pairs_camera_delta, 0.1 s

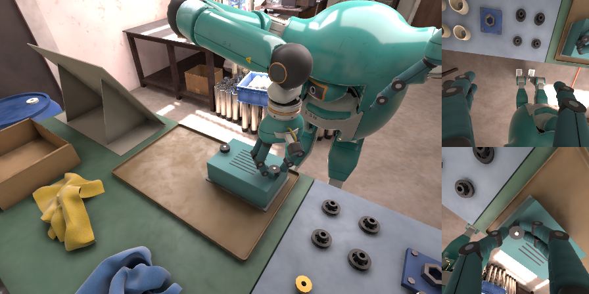R 124 47 544, 5 77 64, -98 15 -10, 20, tips 0 -19 145, 12 15 146, -12 20 147. L 352 -55 411, 4 77 64, -85 -31 42, 126, tips 0 75 145, 12 -74 147, -12 -74 147. Base. Camera 477, -5 -77 -64

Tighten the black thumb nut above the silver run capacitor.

R: position x=-1 y=-2 z=+1 rotation rx=+0.2 ry=-0.1 rz=+0.1 grip=+8 thumb thumb_x=+0 thumb_y=-6 thumb_z=+0 index index_x=+0 index_y=+8 index_z=+0 middle middle_x=+0 middle_y=+5 middle_z=+0 | L: position x=+0 y=+0 z=+0 | base forward=+0 left=+0 turn_left=+0.0
